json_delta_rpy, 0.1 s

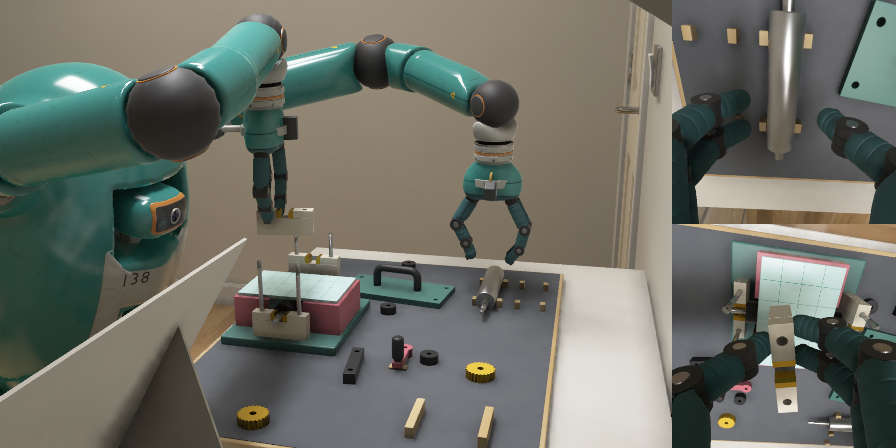R 330 33 995, -1 4 -100, -32 95 4, 10, tips 0 -15 145, 12 12 146, -12 13 146. L 585 285 888, 0 1 -100, -99 -16 0, 45, tips 0 32 145, 12 -31 147, -12 -31 147. Base. Camera 898 -932 1285, -42 87 -27, 90 43 -2

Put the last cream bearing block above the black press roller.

{"right": {"position": {"x": 3.1, "y": -10.0, "z": -1.2}, "rotation": {"roll": 0.1, "pitch": 0.0, "yaw": -2.9}, "grip": 0.00}, "left": {"position": {"x": 0.4, "y": 0.5, "z": 0.5}}}
